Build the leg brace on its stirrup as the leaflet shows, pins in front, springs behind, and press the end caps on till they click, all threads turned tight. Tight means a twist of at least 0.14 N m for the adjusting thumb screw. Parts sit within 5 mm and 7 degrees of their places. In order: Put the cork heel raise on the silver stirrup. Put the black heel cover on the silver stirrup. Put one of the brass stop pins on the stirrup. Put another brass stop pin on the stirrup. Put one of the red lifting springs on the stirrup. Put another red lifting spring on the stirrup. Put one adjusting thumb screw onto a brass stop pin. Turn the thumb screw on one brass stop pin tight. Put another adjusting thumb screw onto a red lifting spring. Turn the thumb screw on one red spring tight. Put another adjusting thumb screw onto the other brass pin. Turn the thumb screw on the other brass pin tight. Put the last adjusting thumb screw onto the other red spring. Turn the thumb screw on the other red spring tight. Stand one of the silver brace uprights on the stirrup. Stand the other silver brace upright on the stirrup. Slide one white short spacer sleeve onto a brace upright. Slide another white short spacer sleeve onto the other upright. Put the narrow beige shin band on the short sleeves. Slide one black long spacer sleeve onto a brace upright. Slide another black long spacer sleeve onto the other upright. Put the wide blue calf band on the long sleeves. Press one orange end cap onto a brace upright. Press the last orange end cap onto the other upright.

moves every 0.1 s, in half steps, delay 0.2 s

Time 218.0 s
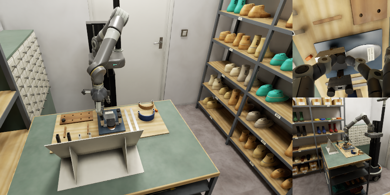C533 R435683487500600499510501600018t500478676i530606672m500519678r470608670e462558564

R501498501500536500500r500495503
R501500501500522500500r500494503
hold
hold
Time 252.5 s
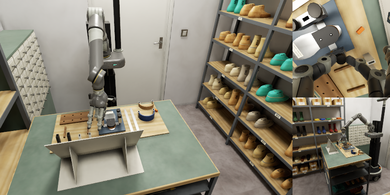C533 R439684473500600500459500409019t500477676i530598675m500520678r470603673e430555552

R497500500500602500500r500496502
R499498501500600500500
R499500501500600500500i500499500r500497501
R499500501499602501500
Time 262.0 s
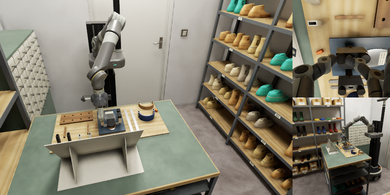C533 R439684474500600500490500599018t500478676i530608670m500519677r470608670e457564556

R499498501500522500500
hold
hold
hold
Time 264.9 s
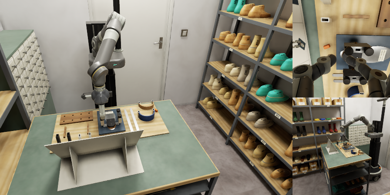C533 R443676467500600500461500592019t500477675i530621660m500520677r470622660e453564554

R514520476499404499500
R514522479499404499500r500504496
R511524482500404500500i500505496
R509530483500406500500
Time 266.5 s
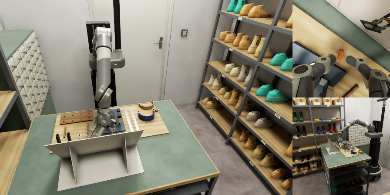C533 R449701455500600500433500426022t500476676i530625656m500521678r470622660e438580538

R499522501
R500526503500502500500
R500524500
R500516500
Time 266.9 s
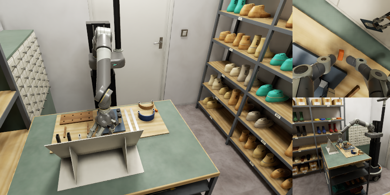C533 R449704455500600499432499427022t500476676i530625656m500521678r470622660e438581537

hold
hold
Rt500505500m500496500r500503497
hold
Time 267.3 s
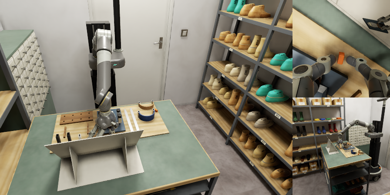C533 R449707455500600500431500427022t500476676i530625656m500521678r470622660e438583537

Rt500505500m500495500
Rt500505500m500495500
Rt500505500m500495500
Rt500505500m500495500
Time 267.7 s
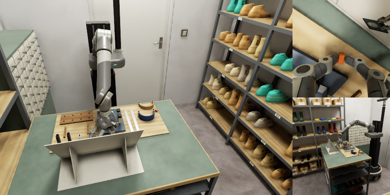C533 R449707455500600500431500427012t500481676i530625656m500517678r470621660e438582537

Rt500503498i500498502m500495498r500503497
Rt500506497i500493506m500490495r500499500
Rt500509496m500485493r500496504
Rt500509496i500493506m500486494r500493505
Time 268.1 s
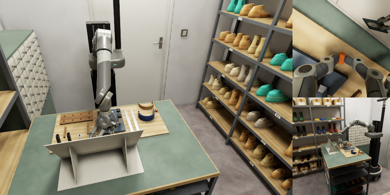C533 R449707455500600500431500427009t500483676i530623658m500515678r470620662e438582537

Rt500510496i500492506r500494504
Ri500492506r500493505
Ri500492506r500492505
R500498500i500492505r500492505
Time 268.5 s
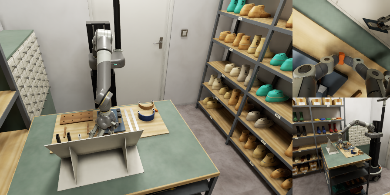C533 R449707455500600500431500427008t500484676i530614666m500515678r470612667e438582537

R500490500i500492505
R497482500i500493504m500486494r500494503
R486478497i500493504r500495503
R472480493
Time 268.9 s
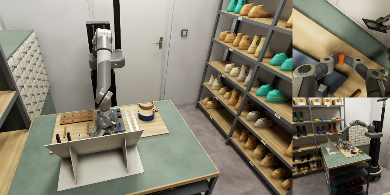C533 R449705455500600499431499427008t500484676i530605672m500515678r470604672e438581537

R457492488i500495502r500495502
R447504487500498500500r500498501
R458514490i500497501r500498500
R478518493i500496502r500497501
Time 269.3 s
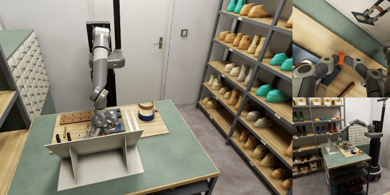C533 R440703453500600500432500427008t500484676i530598675m500515677r470598675e434581536

R493514498
hold
hold
R500498500
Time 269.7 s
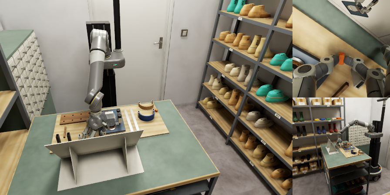C533 R437706452500600500432500427008t500484676i530595677m500515677r470595676e432583535

hold
R500504500
R500510500
hold
hold
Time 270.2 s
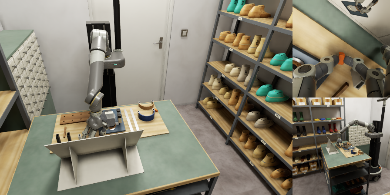C533 R437707452500600500432499427008t500484676i530594677m500515677r470595676e432583535

hold
Rt500507497m500489496
Rt500502499m500496499
Rt500499500m500501500
Rt500498500m500502500
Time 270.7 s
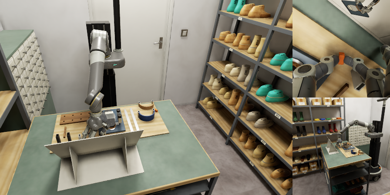C533 R437707452500600499432499427008t500483676i530594677m500515678r470595676e432583535

Rt500497500m500503500
Rt500496500m500504500
Rt500495500i500515492m500504500r500514492
Ri500522487r500517491
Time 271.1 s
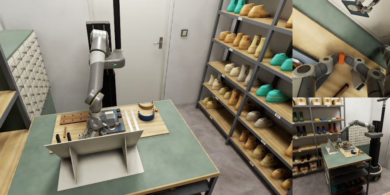C533 R437707452500600499432499427013t500481676i530594677m500517678r470595676e432583535

Ri500523486r500517490
Ri500516489r500515490
Ri500510492r500513490
Ri500505495r500511492
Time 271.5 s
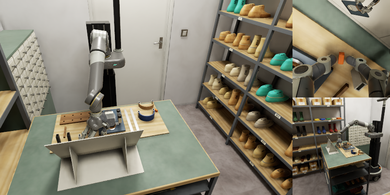C533 R437707452500600499432499427021t500477676i530616664m500521678r470611667e432583535

Ri500503497
Ri500505496r500503497
Ri500505496
R500498500i500505496r500501499
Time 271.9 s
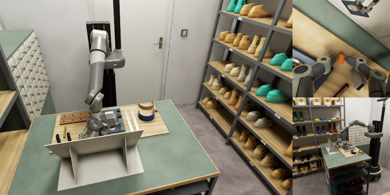C533 R437707452500600499432499427021t500477676i530620661m500521678r470624658e432583535

R500484500i500501499
R501466501t500504500m500496500
R504434507500506500500t500505500m500495500
R506410519500514500500m500495500
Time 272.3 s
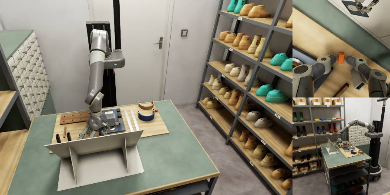C533 R438704452500600499432499427021t500477676i530624657m500521678r470625657e432581536

R518402538500522500500t500505500m500495500
R529410561503530500500t500505500m500495500e516416556
R538428582503546500500t500505500m500495500
R546448599503560500500t500505500m500495500
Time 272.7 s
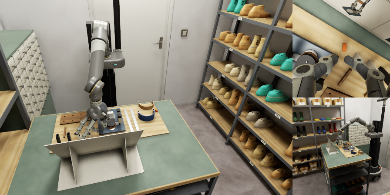C533 R440686458500600499423499436010t500482676i530624657m500515678r470625657e435564546

R551470608503574500500t500505500m500495500
R551484608501586501500t500505500m500495500
R548498605501590501500t500502500m500499500
R547506601503590500500t500503499i500499501m500494498r500498502
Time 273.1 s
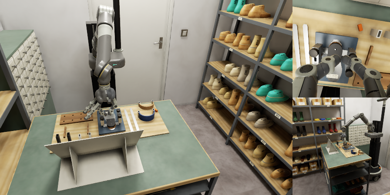C533 R450676480500600499402500481000t500487676i530624657m500510678r470625657e444548563

R546512599501590499500t500503499i500496504r500493506
R546518599500590500500t500504498i500494505m500492497r500493506
R545526602501586501500t500503499m500495498r500493506
R548536605503580500500i500497503r500494505
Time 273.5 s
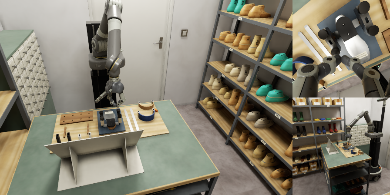C533 R460677502501600499413501549000t500488676i530623659m500508678r470621660e454542579

R547546607503570500500
R544556604501556501500i500501499r500498501
R540566591500542500500
R533572571500528500500i500499501m500496498
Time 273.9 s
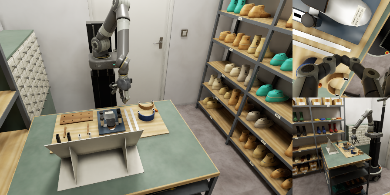C533 R471686525500600500454500589000t500488676i530617664m500508678r470615665e464542591

R519566547500516500500t500502499i500498502r500497502
R509550524500508500500r500496503
R502530509501504499500i500500499
Ri500501499
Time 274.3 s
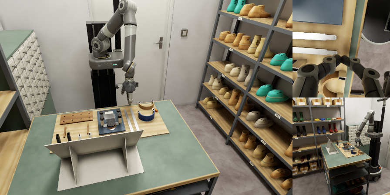C533 R477701539499600499472501596000t500488676i530616665m500508678r470614666e473548592

Ri500501499
Ri500496503m500496498
Ri500496503
R500506500
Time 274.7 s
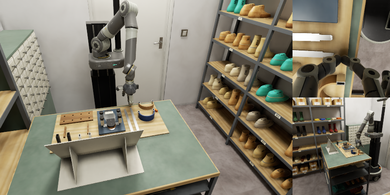C533 R477703540500600500474500596000t500488676i530616664m500508678r470611668e473549590

R501516501
R501518499
R503514492i500499500m500497499
R505506485
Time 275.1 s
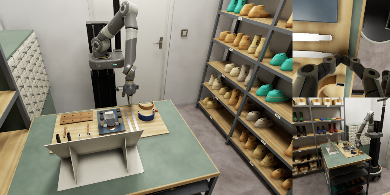C533 R477705540500600500473500596000t500488676i530612667m500508678r470611668e474551589

R504502480t500501499i500499500
R505500476t500501499i500499500
R507500475e499508487
R507500475
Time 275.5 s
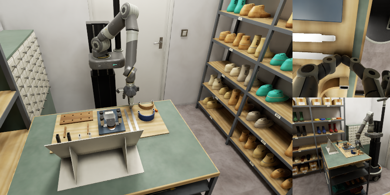C533 R478707537500600500473500596000t500489675i530611667m500509678r470611668e475553587

R507500475
R505500476
R507500475
R505500476
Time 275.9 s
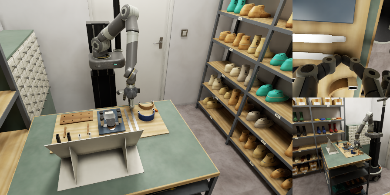C533 R480707531500600500473500596000t500489675i530610668m500509678r470611668e475555584

R507500475m500497498
R507500475
R507500475
R505500476
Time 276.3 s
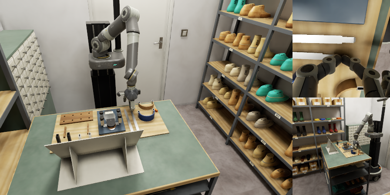C533 R481707525500600500473500596000t500489675i530610668m500508678r470611668e476557582

R505500476
R507500475
R505502473
R507502475
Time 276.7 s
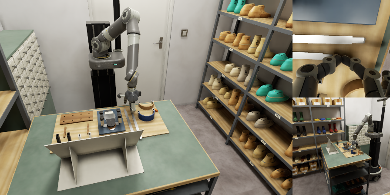C533 R483706520500600500473500596000t500489675i530610668m500509678r470611668e477560580

R507500475
R507500475
R505502476
R507500475t500500499
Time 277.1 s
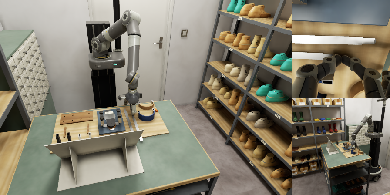C533 R484707514500600500473500596000t500489675i530610668m500509678r470611668e478562578

R507500475
R507502475
R505500476m500497499
R505500476
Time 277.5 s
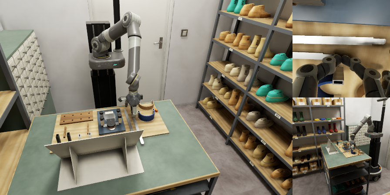C533 R485707509500600500473500596000t500489674i530610668m500509677r470611668e478565575

R507500478
R505500485t500497501i500515489m500501501r500514489
Rt500499501
Rm500500501
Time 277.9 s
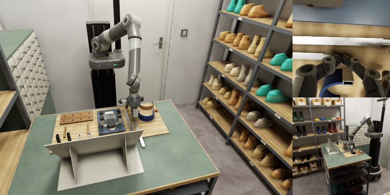C533 R487707504500600500473500596000t500488674i530610667m500509677r470611668e479567573

Rt500499501
R499502499t500500501
hold
Rt500497501m500498499
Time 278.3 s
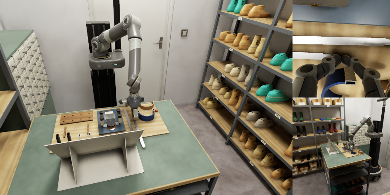C533 R487707504500600500473500596000t500489675i530624657m500510679r470624657e479567573

Rt500501499i500496503m500491496r500497503
Rt500504497i500493506m500486493r500493506
Rt500506497i500493506m500485493
Rt500503499i500492506m500491496r500492506
Rt500499500i500492506m500498499r500492506
Rt500498500i500492506m500499499r500492506
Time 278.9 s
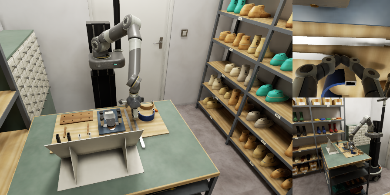C533 R487707504500600500473500596000t500488674i530618662m500507677r470618662e479568573

Ri500493505r500494504
Rm500498499r500498501
Ri500498501
Ri500501499r500500499
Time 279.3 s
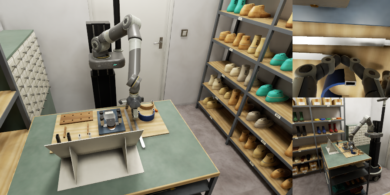C533 R487707504500600500473500596000t500487674i530609669m500508677r470610669e479568573

hold
Rm500497499
Rt500500501r500501500
hold
Ri500501500
Rt500501500
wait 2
R500500500i500500499
hold
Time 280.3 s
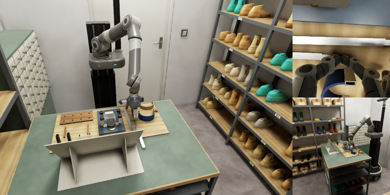C533 R487707504500600500473500596000t500487674i530611668m500507677r470610668e479568573

Ri500500499
Rt500501500
hold
Ri500500501
Rm500496499
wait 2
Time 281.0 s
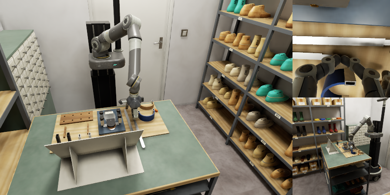C533 R487707504500600500473500596000t500487675i530611667m500507677r470610668e479568573

hold
hold
Ri500500499
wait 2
Ri500501500
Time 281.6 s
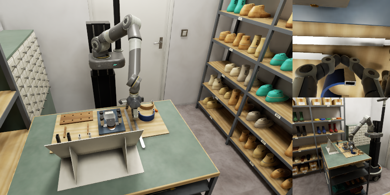C533 R487707504500600500473500596000t500487675i530610668m500507678r470610668e479568573

hold
hold
hold
hold
hold
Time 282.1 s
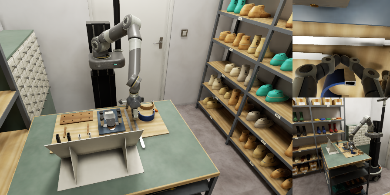C533 R487707504500600500473500596000t500487675i530611668m500507678r470610668e479568573

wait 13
R499492501
R498484504
R500480506
R500482506
R500488503
hold
